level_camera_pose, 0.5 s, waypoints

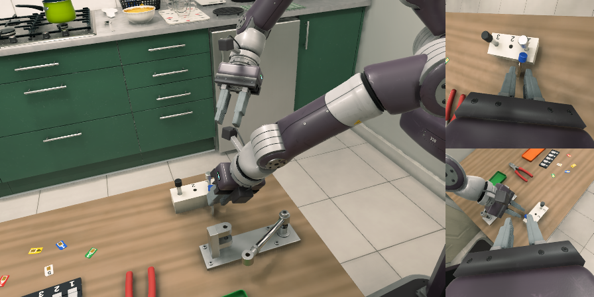R -6 368 670, -30 68 -67, -92 -1 39, 30. L -37 514 578, -47 81 35, 87 34 37, 20. Camera 561, -3 55 83, 100 5 0
R498592418470568433408499539030 L491628394453581535587534537020

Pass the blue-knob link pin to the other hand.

R498592417 L488633396454581535587534536020
